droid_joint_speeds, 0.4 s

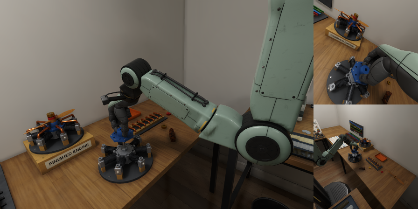R joints -13 -4 122 -15 -83 23, 525 70 154, 0 1 -100, 98 -21 0, 29, tips 20 31 149, 30 79 150, 8 80 150, -13 52 67. Torso joints 734. Base. Camera 51 380 475, 62 -68 -38, -75 -66 -5

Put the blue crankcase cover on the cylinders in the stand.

[0.00, -0.06, -0.18, -0.01, 0.24, 0.06, 0.87, 0.000, 0.000, 0.000, 0.000, 0.000, 0.000, 0.000, 0.000, 0.000, 0.000, 0.000, 0.000, 0.000, 0.000, 0.000, 0.000]
